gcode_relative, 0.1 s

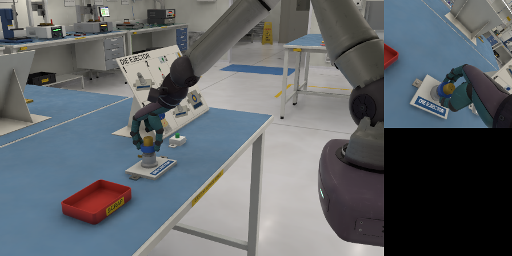R 586 -184 70, -1 -1 -100, 97 -26 -1, 37, tips 15 20 124, 25 72 126, 6 72 125, -10 42 56, -22 42 51. Base. Camera 232 711 444, 24 -92 -32, -97 -25 -1

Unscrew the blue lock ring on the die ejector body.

G91 G1 X-0.3 Y0.2 Z0.1 A0.3 B0.2 C6.4 S22.0
